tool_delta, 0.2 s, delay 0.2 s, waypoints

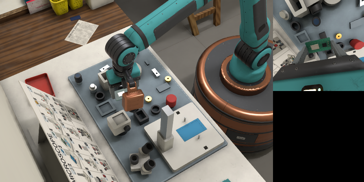R -64 1079 794, 0 100 0, 93 0 36, 79. Camera 1183, -1 80 59, 100 2 0

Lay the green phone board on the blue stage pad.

R494592499500500494494
